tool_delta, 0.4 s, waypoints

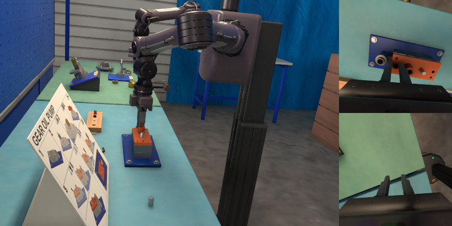R -133 340 1748, 0 100 0, 99 0 -14, 29. L -61 417 1128, 0 100 0, 29 0 -96, 18. Base. Camera 1343, 3 30 95, 99 -11 0

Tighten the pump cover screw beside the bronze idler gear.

R500500500 L500500500500500390500 B500500500
